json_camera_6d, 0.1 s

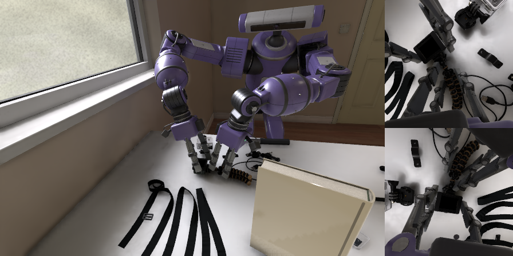R 26 123 691, 35 92 20, -24 29 -93, 64. L 108 136 672, -20 86 48, 61 -28 75, 37. Camera 458, -7 -89 -45
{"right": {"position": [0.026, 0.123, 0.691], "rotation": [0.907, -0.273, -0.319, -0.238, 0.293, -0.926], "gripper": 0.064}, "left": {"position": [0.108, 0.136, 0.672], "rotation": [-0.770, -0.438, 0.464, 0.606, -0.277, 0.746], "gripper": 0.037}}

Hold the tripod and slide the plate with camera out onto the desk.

{"right": {"position": [0.026, 0.125, 0.692], "rotation": [0.911, -0.262, -0.319, -0.235, 0.304, -0.923], "gripper": 0.050}, "left": {"position": [0.110, 0.148, 0.680], "rotation": [-0.773, -0.439, 0.457, 0.606, -0.301, 0.736], "gripper": 0.031}}
